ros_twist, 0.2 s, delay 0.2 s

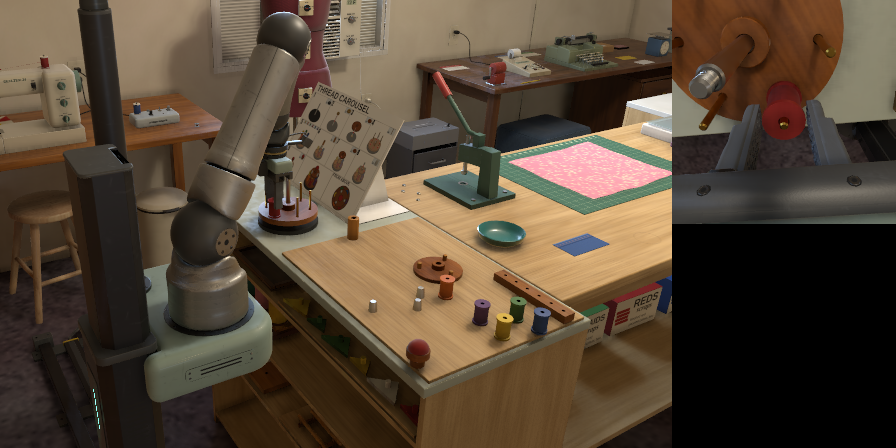R 362 372 84, 0 0 -100, 0 -100 0, 34. Base. Camera -342 -1039 786, 48 76 -44, 85 -52 3

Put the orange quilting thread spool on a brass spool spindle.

twist: {linear: {x: 0.000, y: 0.000, z: 0.032}, angular: {x: 0.00, y: 0.00, z: 0.00}}
gripper: {position: 0.041}
cmd_vel: {linear: {x: 0.000, y: 0.000}, angular: {z: 0.00}}
